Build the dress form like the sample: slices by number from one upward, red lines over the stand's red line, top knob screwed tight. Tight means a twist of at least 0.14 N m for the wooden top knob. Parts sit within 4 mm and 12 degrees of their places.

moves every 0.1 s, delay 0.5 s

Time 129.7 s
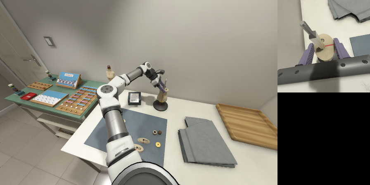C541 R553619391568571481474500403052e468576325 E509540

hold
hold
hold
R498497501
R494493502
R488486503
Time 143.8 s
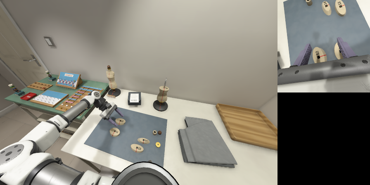C541 R467647336564572475463500407070e418586263 E509540

hold
hold
hold
R503504499
R507510497
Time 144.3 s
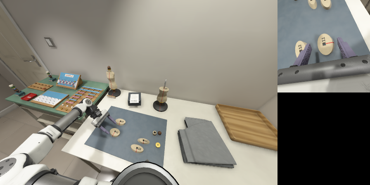C541 R457654328565571473461500408070e416589257 E509540

R510518495
R511524495
R508521497
R504515498
R501508500
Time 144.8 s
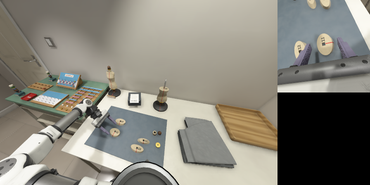C541 R457655327565571472461500408070e416589257 E509540

R500502500
hold
hold
R500500500500500500460
R500500500500500500460
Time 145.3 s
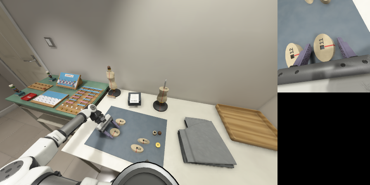C541 R461665325565571472461500408070e417595257 E509540

R500500500500500500460
hold
R500500500500500500460
R500500500500500500490
R500499500500500500490
R500493500500500500490
R501486501
